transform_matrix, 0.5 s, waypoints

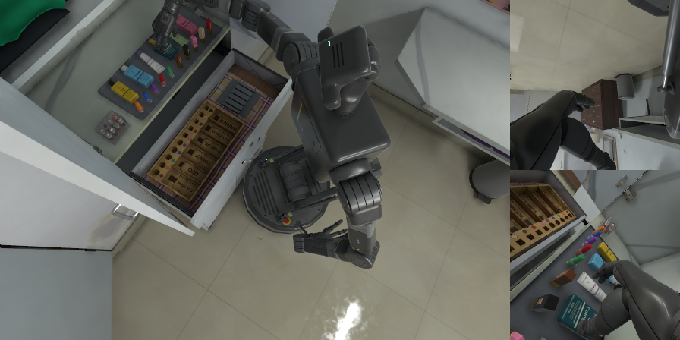R 433 -638 822, 13 -13 -98, 72 69 0, 78, tips 15 0 124, 24 93 125, 6 93 125, -10 40 66, -22 39 59. L -105 309 546, -92 -21 34, 40 -46 79, 96, tips 15 12 123, 21 -106 124, 4 -106 125, -13 -107 122, -28 -104 102. Base. Camera 409 278 1815, -15 -26 -95, -95 30 7
right matrix: -0.677 0.724 0.134 0.433 0.711 0.690 -0.134 -0.638 -0.189 0.005 -0.982 0.822; gripper: 0.078; thumb: 0.015 0.000 0.124; index: 0.024 0.093 0.125; middle: 0.006 0.093 0.125; ring: -0.010 0.040 0.066; little: -0.022 0.039 0.059
left matrix: 0.016 0.400 -0.916 -0.105 -0.864 -0.456 -0.214 0.309 -0.504 0.795 0.338 0.546; gripper: 0.096; thumb: 0.015 0.012 0.123; index: 0.021 -0.106 0.124; middle: 0.004 -0.106 0.125; ring: -0.013 -0.107 0.122; little: -0.028 -0.104 0.102
base: 0.000 0.000 0.000

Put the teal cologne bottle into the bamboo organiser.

right matrix: -0.671 0.729 0.133 0.435 0.714 0.685 -0.146 -0.659 -0.197 -0.003 -0.980 0.821; gripper: 0.077; thumb: 0.015 0.001 0.124; index: 0.024 0.094 0.125; little: -0.021 0.039 0.058
left matrix: 0.016 0.396 -0.918 -0.105 -0.864 -0.457 -0.213 0.309 -0.504 0.796 0.335 0.546
